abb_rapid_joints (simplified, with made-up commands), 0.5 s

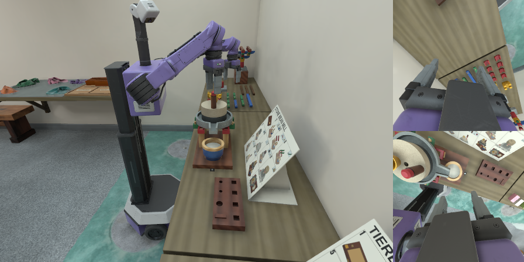R joints 149 73 65 106 0 -154 78, 412 -365 1173, 0 0 -100, 37 -93 0, 60. L joints 113 26 82 74 -30 -119 -52, 579 117 1082, 0 0 -100, -64 77 0, 94. Torso joints 725. Base. Camera 325 -1219 1434, 1 88 -47, 100 -3 -4
T_ROB_R: MoveAbsJ [148.8,72.7,64.9,105.9,-0.1,-153.7,78.0], v10, fine, tool0;
T_ROB_R: g_MoveTo 59.9;
T_ROB_L: MoveAbsJ [113.0,25.8,81.6,74.3,-30.4,-119.5,-51.5], v10, fine, tool0;
T_ROB_L: g_MoveTo 93.8;
Set_torso [724.5];
Set_base [0.0,0.0,0.0];

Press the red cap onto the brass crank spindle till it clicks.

Stop;
